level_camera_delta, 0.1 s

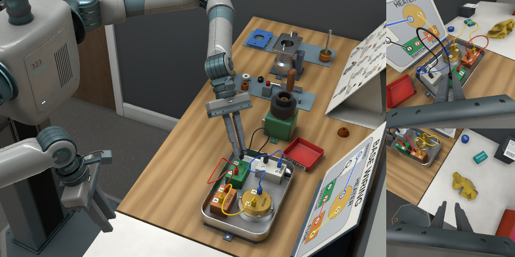R -206 1034 775, 31 95 -2, -8 1 -100, 27. L 135 1148 1116, 24 72 -65, -94 -1 -35, 11. Base. Camera 1245, 0 69 73, 100 0 0

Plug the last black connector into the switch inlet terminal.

R500500500 L500500499498501499489 B500500500
